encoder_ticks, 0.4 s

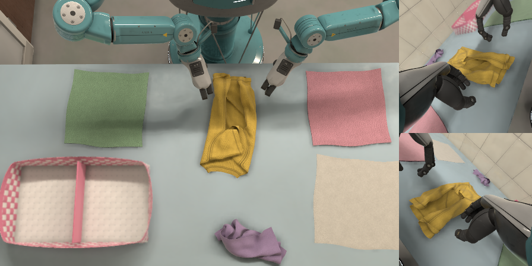R joints 102 34 -111 132 42 -68 98, 412 -58 857, -9 10 -99, 96 27 -6, 31, tips 15 24 124, 21 70 125, 4 70 125. L joints 71 59 -78 138 47 -66 56, 400 144 855, -11 -8 -99, -89 46 6, 29, tips 15 -24 124, 21 -69 125, 4 -69 125. Torso joints 240. Base. Camera 856 -67 2042, -23 -1 -97, -1 100 0
3213,2437,786,3554,2526,1272,3168,31,15,24,124,21,70,125,4,70,125,2855,2721,1160,3615,2580,1298,2690,29,15,-24,124,21,-69,125,4,-69,125,240,0,0,2048

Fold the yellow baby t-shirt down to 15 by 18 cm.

3205,2443,785,3577,2517,1255,3185,31,15,24,124,21,70,125,4,71,126,2855,2721,1160,3615,2580,1297,2690,30,15,-24,124,21,-69,125,4,-69,125,240,0,0,2048
